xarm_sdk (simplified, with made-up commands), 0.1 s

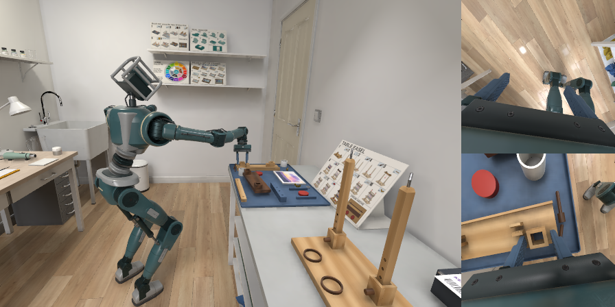R 558 -381 38, -17 -19 -97, -75 67 0, 48. L 330 332 135, 0 0 -100, 0 -100 0, 110. Base. Camera -574 -1286 514, 72 64 -28, 67 -74 3
right.set_servo_cartesian([558.2, -380.6, 37.9, -180.0, -15.1, -131.8])
right.set_gripper_position(372)
left.set_servo_cartesian([329.6, 331.7, 134.6, 180.0, 0.0, 0.0])
left.set_gripper_position(850)
base.move(0.0, 0.0, 0.0)

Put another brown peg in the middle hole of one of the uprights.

right.set_gripper_position(63)
